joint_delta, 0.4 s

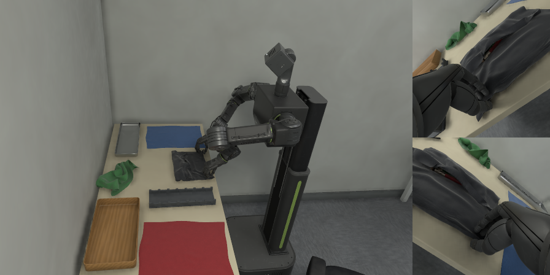R joints 4 67 -50 129 4 -51 78, 369 -226 13, 5 14 -99, 100 0 5, 14, tips 13 23 104, 17 48 105, 4 50 105, -11 45 103, -23 49 92. L joints 85 0 -137 118 27 -80 145, 353 -19 13, 5 -6 -100, -100 0 -5, 11, tips 13 -24 105, 18 -47 106, 4 -48 106, -11 -45 102, -23 -49 92. Torso joints 738. Base. Camera 636 1297 1069, -16 -84 -52, -99 14 7

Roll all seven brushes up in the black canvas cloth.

R499497500495496503501486t500508500i500491499m500494500r500493500l500492500 L496497496494496498501489t500490499i500509498m500508499r500507500l500508500 B500500500
